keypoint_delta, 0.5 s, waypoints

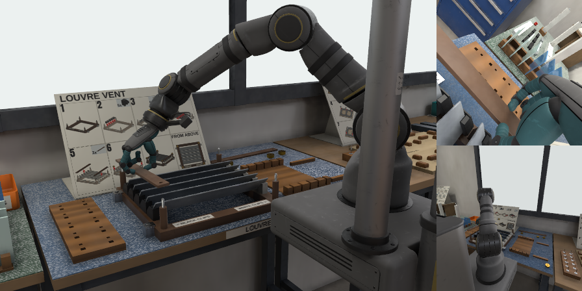R -190 314 913, 0 100 0, -86 0 -51, 12, tips 15 22 90, 16 55 92, 5 37 53. Base. Camera 421, 0 26 96, 100 1 0

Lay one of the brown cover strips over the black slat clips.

R506506497478499507498499518t500507497i501489495m500500500 B500500500
